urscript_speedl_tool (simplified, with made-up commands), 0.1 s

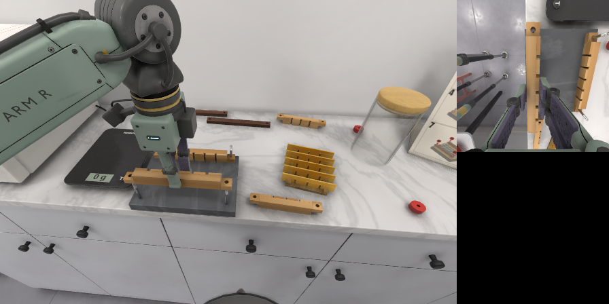R -97 300 266, 0 100 1, 8 -1 100, 19. Base. Head 9 43. Camera 412, 0 68 73, 100 0 0

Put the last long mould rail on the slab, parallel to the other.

speedl(in_tool([0.000, 0.000, 0.000, 0.00, 0.00, 0.00]), a=5)
rq_move(255)
set_base([0.000, 0.000, 0.00])
set_head([0.00, 0.00])
